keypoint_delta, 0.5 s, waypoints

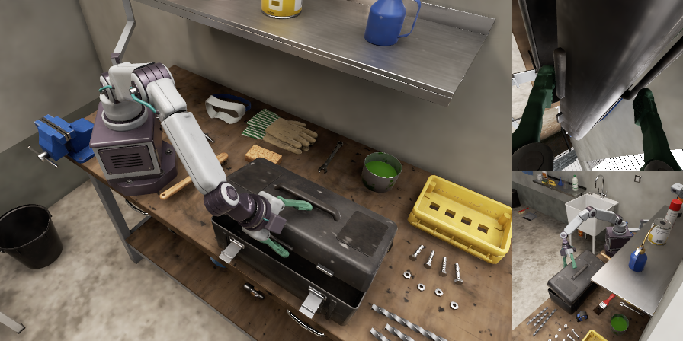R 80 636 432, 64 73 22, 45 -60 66, 95. Camera 1750, 0 73 69, 100 0 0

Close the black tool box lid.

R492546490498497494496511493
